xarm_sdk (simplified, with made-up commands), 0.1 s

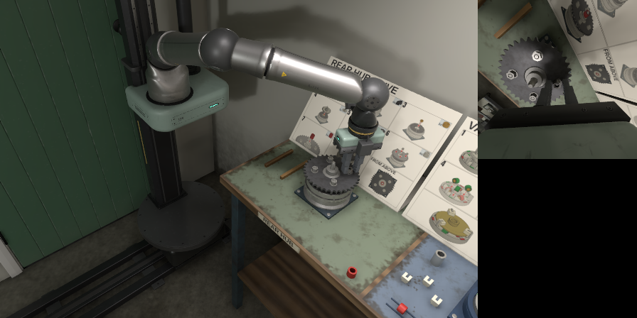R 692 174 913, 0 0 -100, 46 89 0, 22. Base. Camera 1063 -514 1559, -59 48 -65, 62 78 1
arm.set_servo_cartesian([691.9, 173.5, 913.1, -179.9, 0.3, 152.8])
arm.set_gripper_position(171)
base.move(0.0, 0.0, 0.0)

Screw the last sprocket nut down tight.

arm.set_servo_cartesian([691.8, 173.5, 913.1, -179.9, 0.3, 179.3])
base.move(0.0, 0.1, 0.0)
